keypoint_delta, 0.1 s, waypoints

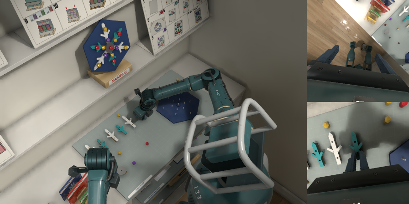R -71 1322 989, -19 96 18, 69 0 72, 12. L -155 966 423, 0 100 0, 27 0 96, 110. Base. Camera 1354, -1 77 64, 100 1 0

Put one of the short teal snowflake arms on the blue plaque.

R501485500506500508490500492 L500501500 B500500500
